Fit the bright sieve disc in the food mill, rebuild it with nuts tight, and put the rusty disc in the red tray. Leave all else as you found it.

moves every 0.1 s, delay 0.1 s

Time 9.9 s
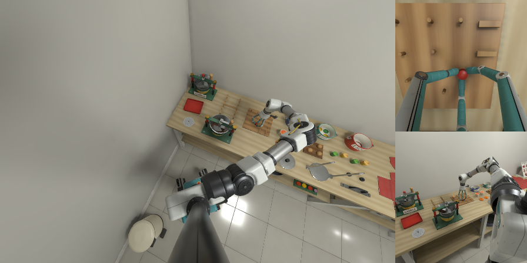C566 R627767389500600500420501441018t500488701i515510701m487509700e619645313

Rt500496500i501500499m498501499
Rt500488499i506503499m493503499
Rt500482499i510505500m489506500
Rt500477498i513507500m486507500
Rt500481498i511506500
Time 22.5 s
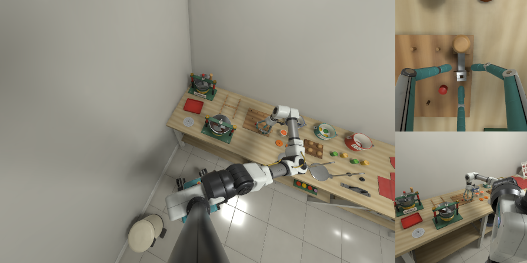C566 R634761372501600500420501440054t500468700i527516700m468518700e626685282

R486443497500516501500m503498500
R470451494499523500500
R453457491499528500500e502492502
R438462489499530500500m501500500e503489502
R431464488500531500500e504483504
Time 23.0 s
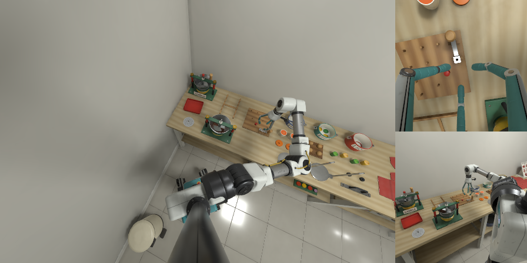C566 R626738371500600500408501460053t500468700i528516699m471516700e627680282

R428466487500531501500e503481509
R427467487500531501500
R426467487499531501500
R426468487499531501500
R426475487499531501500
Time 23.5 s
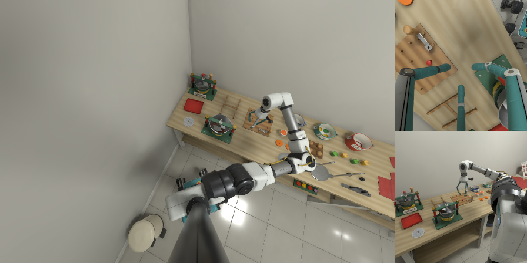C566 R596724366501600501400501505052t500468700i528516699m472516700e628673286

R428483487500531501500
R438491489500532501500
R451496491500530502500
R470499495500521502500
R486500497500511502500
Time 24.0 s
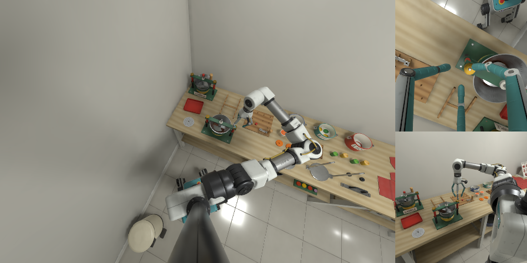C566 R569717361502600500413501549052t500468700i528516699m472516700e627657297

hold
hold
hold
hold
hold
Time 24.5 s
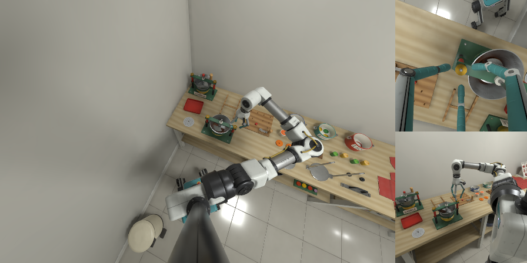C566 R565717360500600500418500557052t500468700i528516699m472516700e627655298

R499508499
R499517499500501499500
R499521498
R499517498
R499510499501500500500
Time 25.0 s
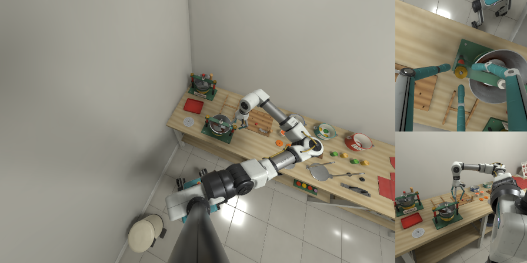C566 R565723360501600499418501558052t500468700i528516699m472516700e627656298

hold
R499500499
hold
hold
Rt500506500i496498500m505497500
hold
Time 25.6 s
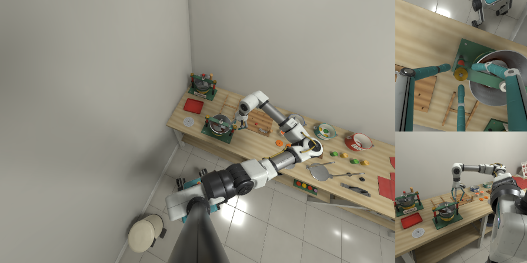C566 R565725360500600500418500557052t500468700i528516699m472516700e627657297

R499499499500499500500t500506500i496498500m505497500
Rt500506500i496498500m505497500
Rt500506500i496498500m505497500
R499498499500499500500t500506500i496498500m505497500
Rt500506500i496498500m505497500
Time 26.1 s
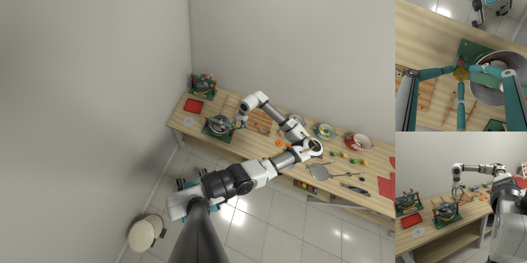C566 R565725360500600500418500557035t500478700i522513699m480512700e627657297

Rt500506500i496498500m505497500
R499499499500499500500t500501499i496497500m505497500
R499499499i496497500m500499500
Rt500508497i495497498m507496497
R499499499500495500500t500520494i483490493m519489492
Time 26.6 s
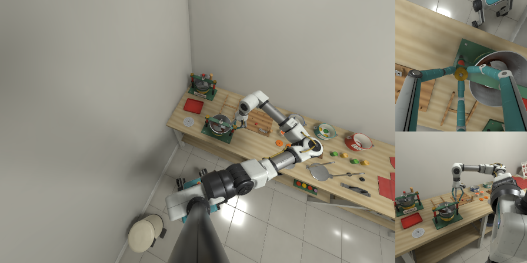C566 R565725361500600500417500556027t500480700i518510700m484509700e627657297

R499499499500475500500t500528490i472484487m531483485
R499498499500452500500t500522493i477487491m525485489
R499498499501434500500t500524491i475485489m529483487
R499498499501427500500t500526490i471484487m532481485
R499498499500425500500t500529489i468482485m535479482e502502497
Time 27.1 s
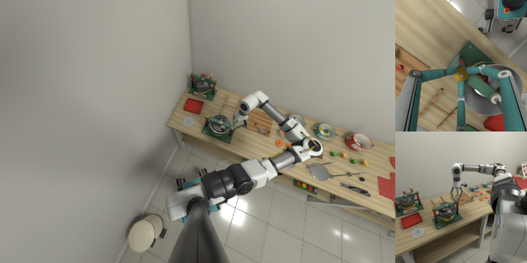C566 R565725360500600500401500515023t500483699i516509699m485509699e627657297

R498498499500425500500t500528489
R498498499500425500500m535478482
R498498499500425500500m534478483
R499498498500425500500
R499498498500425500500
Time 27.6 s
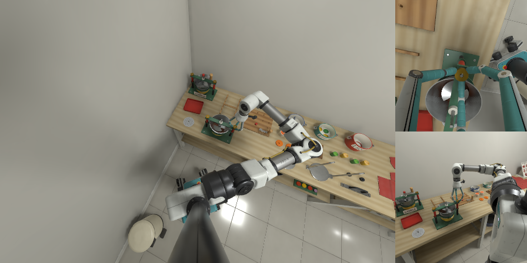C566 R565725361500600500442500418022t500484699i516509699m485509699e627657297

R499498498500425500500
R499498498500425500500
R499498498501425500500
R499498498501425500500e501502498
R499498498500425500500
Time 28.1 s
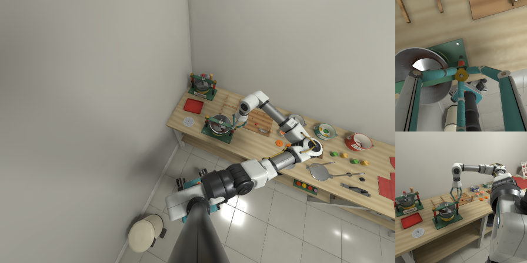C566 R565725360500600500547500412022t500484699i515509698m484509699e627657297

R500498498500425500500
R500498499500426500500
R500498499500426500500
R500498499500425500500
R500498499500425500500
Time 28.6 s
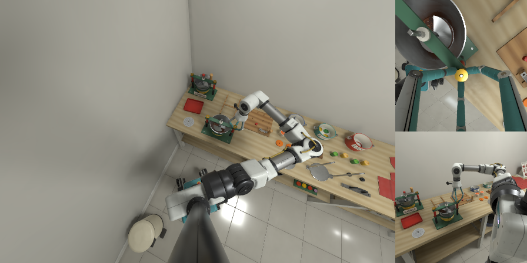C566 R565725360500600500600500502022t500483699i515509698m485509699e627657297

R500498499501425500500
R500498499501425500500
R500498499500425500500
R500498500500425500500t500527490i468483485m535479482
R500498500500426500500
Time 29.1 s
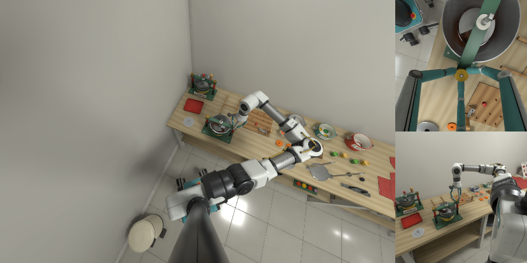C566 R565725360500600500543500590022t500484699i515509698m485509699e627657297

R500498500500430500500e501500499
R500498500500450500500
R499498500500473500500
hold
hold
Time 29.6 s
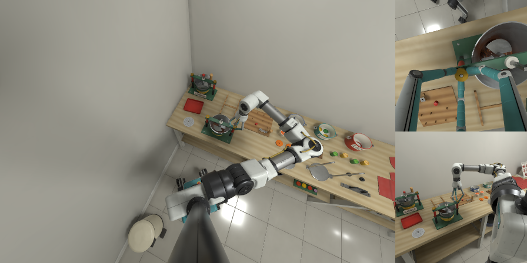C566 R565725360500600499459501591022t500484699i515509698m485509699e627656298

hold
Rt500521493i475487490m527484488
R499498500501505500500t500507498i491496497m510494497
R499498500501525500500t500499500i501500500m499500500
R499498500500549500500t500499500i501501500m499501500
R499498500500567500500t500499500i501502500m498501500
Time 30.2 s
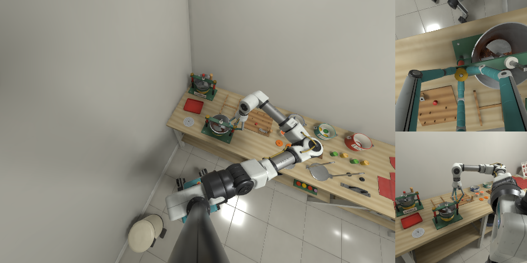C566 R565725360500600500464500593025t500482699i517509699m484509700e627657297

R499498499500573500500t500499500i501502500m498501500
R499499499500574500500t500498500m497501500
R499499499500575500500t500499499m498501500
R499499499500575500500
R499499498500575500500t500499500e501503498
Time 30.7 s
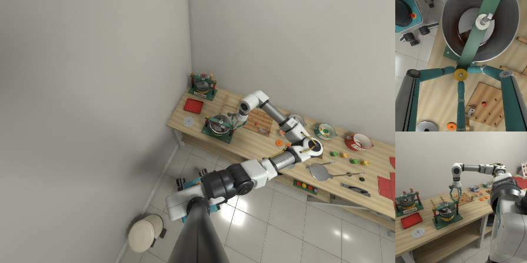C566 R565724361500600499570501571032t500478699i519512699m480511700e627657298

R499499498500575500500i501500500
R499499498500575500500
R499498499500575499500t500499500
R499498499500575499500
R499498499500575499500
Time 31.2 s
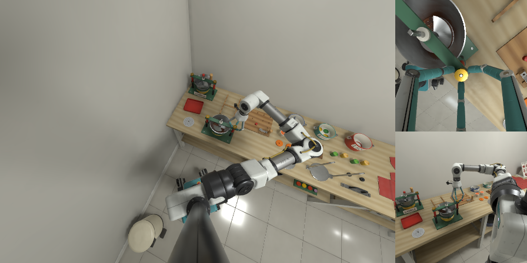C566 R565724360500600499595500469033t500477699i520512699m480511700e627657297

R499499499501575500500
R500499498501575500500
R499499498500575500500
R499499498500575500500e501499499
R499498499500575500500
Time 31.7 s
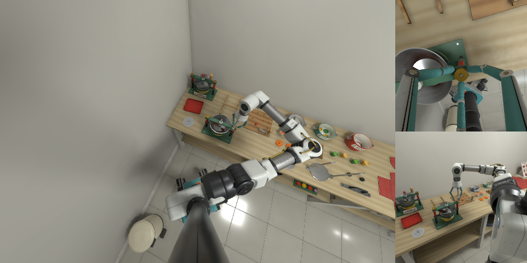C566 R565724360499600500526500403033t500477699i520512699m480511700e627658297

R499499499500575500500
R499498499500575500500
R499499499500575500500
R499498499500575500500
R499499499500575500500
